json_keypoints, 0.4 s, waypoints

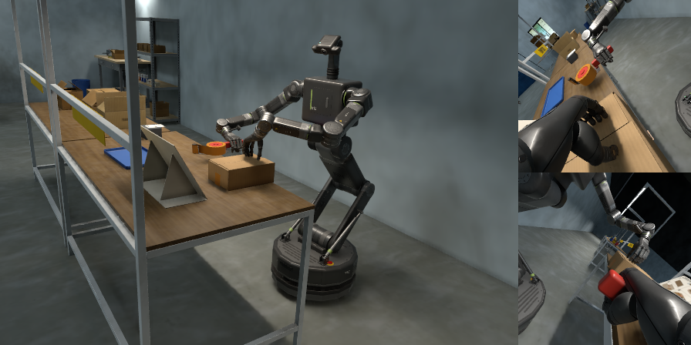R 352 -345 810, 3 45 -89, 9 89 45, 0, tips 16 59 103, 20 36 75, 6 34 74, -9 28 72, -22 41 101. L 490 -33 899, 0 -1 -100, 9 100 -1, 53, tips 15 -13 124, 21 -80 126, 4 -81 125, -13 -81 122, -27 -83 109. Base. Camera 1749 1499 1491, -61 -72 -32, -77 63 5
{"right": {"points": [348.7, -399.5, 916.5, 351.1, -353.9, 805.1, 353.0, -336.2, 814.2], "thumb": [16.4, 58.9, 103.2], "index": [20.3, 35.7, 74.6], "middle": [5.6, 33.9, 74.4], "ring": [-8.7, 28.3, 72.2], "little": [-22.2, 40.6, 101.2]}, "left": {"points": [489.7, -32.6, 1019.2, 493.3, 2.7, 899.0, 487.1, -69.7, 899.4], "thumb": [15.2, -12.9, 124.3], "index": [21.1, -80.4, 125.7], "middle": [3.7, -80.8, 125.1], "ring": [-12.6, -81.0, 121.6], "little": [-27.2, -82.8, 109.5]}, "base": [0.0, 0.0, 0.000]}

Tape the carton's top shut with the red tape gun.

{"right": {"points": [347.1, -400.1, 927.8, 351.8, -354.8, 816.4, 353.4, -337.0, 825.5], "thumb": [21.7, 80.1, 84.2], "index": [19.8, 35.7, 69.8], "middle": [5.6, 33.9, 70.2], "ring": [-9.0, 29.2, 65.6], "little": [-19.7, 40.0, 100.5]}, "left": {"points": [489.6, -29.9, 1011.4, 492.9, 6.1, 891.5, 486.8, -65.9, 891.4], "thumb": [16.1, -12.3, 124.4], "index": [21.1, -78.4, 124.7], "middle": [3.4, -80.4, 125.6], "ring": [-12.6, -81.0, 121.5], "little": [-27.3, -82.6, 109.5]}, "base": [0.1, 0.0, 0.000]}
